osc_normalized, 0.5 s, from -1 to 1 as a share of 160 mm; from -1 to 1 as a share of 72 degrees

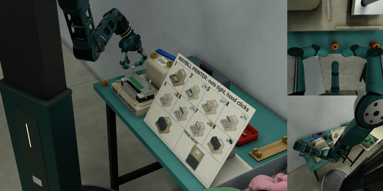R 457 53 64, 0 0 -100, -58 82 0, 32, tips 0 -24 136, 21 12 136, -21 12 137. Base. Camera -841 -956 994, 68 49 -55, 59 -81 0

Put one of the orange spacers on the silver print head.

[0.000, 0.003, -0.067, 0.000, 0.000, 0.000, 0.56, 0.000, 0.000, 0.000, 0.000, 0.000, 0.000, 0.000, 0.000, 0.000, 0.000, 0.000, 0.000]
